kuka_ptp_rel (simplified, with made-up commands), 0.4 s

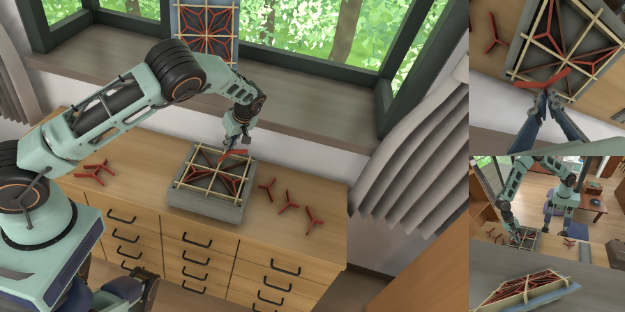R joints 52 55 26 78 -5 46 -80, 570 -297 165, 23 20 -95, -71 70 -2, 5. Torso joints 285. Base. Camera -269 -451 934, 71 11 -69, 26 -96 12

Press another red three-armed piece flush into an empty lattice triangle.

PTP_REL {A1 -0.46, A2 2.99, A3 -0.30, A4 -1.89, A5 -0.39, A6 -1.00, A7 -0.85}
GRIP(0.0)
